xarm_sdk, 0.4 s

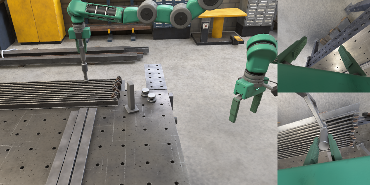R 115 -899 1097, 0 0 -100, -36 93 0, 27. L 473 -34 1093, 0 -5 -100, 78 -62 3, 104. Base. Camera 1313 -119 1636, -81 -30 -50, -33 94 -3
right.set_servo_cartesian([115.2, -899.2, 1097.0, 180.0, -0.1, -158.8])
right.set_gripper_position(224)
left.set_servo_cartesian([473.4, -33.8, 1092.8, 178.1, 1.9, 51.3])
left.set_gripper_position(850)
base.move(0.0, 0.0, 0.0)

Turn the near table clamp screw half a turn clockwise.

right.set_servo_cartesian([119.2, -897.8, 1097.0, 180.0, -0.1, -158.9])
right.set_gripper_position(519)
left.set_servo_cartesian([474.4, -33.2, 1093.3, 178.1, 1.9, 51.3])
base.move(0.1, 0.1, 0.1)
